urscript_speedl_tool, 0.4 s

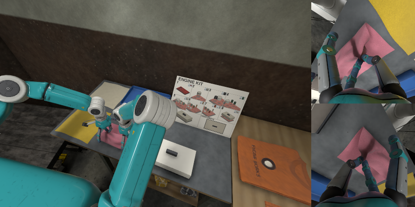R -131 705 411, 1 100 2, -96 0 28, 0, tips 0 -8 126, 76 0 122, 0 4 127, -82 0 119. L -259 706 450, 1 100 3, -93 0 38, 0, tips 0 5 124, 75 0 122, 0 -8 126, -83 0 119. Base. Camera 782, 2 72 69, 100 -3 0

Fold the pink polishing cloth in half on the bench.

speedl(in_tool([-0.074, -0.004, 0.049, -0.01, 0.04, 0.00]), a=5) # right
rq_move(255) # right
set_thumb([0.000, 0.000, 0.000]) # right
set_index([0.000, 0.000, 0.000]) # right
set_middle([0.000, 0.000, 0.000]) # right
set_ring([0.000, 0.000, 0.000]) # right
speedl(in_tool([-0.073, 0.007, 0.049, 0.00, 0.02, 0.00]), a=5) # left
rq_move(255) # left
set_thumb([0.000, 0.000, 0.000]) # left
set_index([0.000, 0.000, 0.000]) # left
set_middle([0.000, 0.000, 0.000]) # left
set_ring([0.000, 0.000, 0.000]) # left
set_base([0.000, 0.000, 0.000])
